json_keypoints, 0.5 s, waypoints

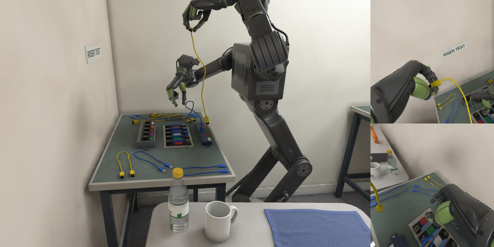R 400 38 225, -18 31 -93, 87 50 -1, 16, tips 15 25 124, 15 69 125, 6 43 74, -10 40 66, -22 39 60. L 363 188 565, 39 -32 -86, -91 3 -42, 12, tips 15 -32 124, 24 -60 125, 7 -60 125, -11 -43 56, -22 -42 51. Base. Camera 500 1186 553, -10 -93 -35, -99 11 -1
{"right": {"points": [421.5, 1.2, 337.0, 383.9, 28.9, 225.0, 415.3, 46.8, 224.7], "thumb": [14.9, 24.9, 123.8], "index": [15.3, 68.6, 125.2], "middle": [6.4, 43.5, 74.4], "ring": [-10.0, 40.5, 66.1], "little": [-21.7, 38.7, 59.6]}, "left": {"points": [316.4, 226.4, 668.6, 348.1, 188.6, 558.1, 377.6, 187.5, 571.6], "thumb": [15.1, -32.2, 124.5], "index": [24.0, -59.7, 125.1], "middle": [6.9, -59.6, 125.2], "ring": [-10.5, -42.7, 55.8], "little": [-22.0, -41.6, 51.3]}, "base": [0.0, 0.0, 0.000]}

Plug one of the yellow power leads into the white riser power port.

{"right": {"points": [422.6, 0.5, 336.6, 384.1, 28.1, 224.9, 415.6, 46.2, 224.4], "thumb": [14.9, 25.0, 123.8], "index": [15.2, 68.3, 125.2], "middle": [6.2, 43.2, 73.7], "ring": [-10.0, 40.4, 65.9], "little": [-21.3, 39.2, 59.2]}, "left": {"points": [318.1, 224.6, 668.4, 355.5, 186.1, 560.6, 373.7, 185.5, 569.0], "thumb": [16.8, -44.7, 120.6], "index": [23.0, -54.1, 123.2], "middle": [5.9, -51.6, 121.2], "ring": [-10.8, -43.0, 55.4], "little": [-21.2, -40.7, 52.1]}, "base": [-0.1, 0.0, 0.000]}
